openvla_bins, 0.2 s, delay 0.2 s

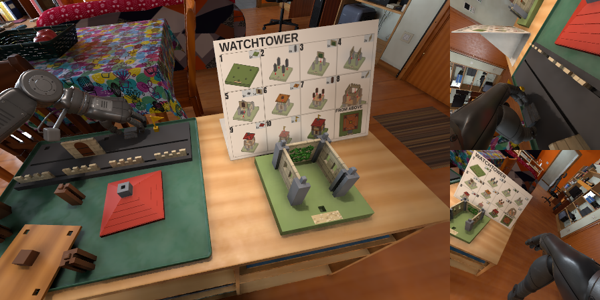R 477 -18 132, 6 67 74, -5 -74 67, 96, tips 15 -12 123, 21 106 124, 4 106 125, -13 107 122, -28 104 102. L -298 -63 593, -1 36 93, -99 16 -7, 54, tips 15 -12 125, 24 -81 125, 6 -80 125, -10 -40 66, -22 -39 59. Base. Camera 421, -6 -67 -74

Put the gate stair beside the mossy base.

128 128 128 128 128 128 255 128 128 128 128 128 128 128 128 128 128 128 128 128 128 128 128 128 128 128 128 128 111 128 121 128 128 135 128 128 134 128 128 128 128 128 128 128 128 128 128
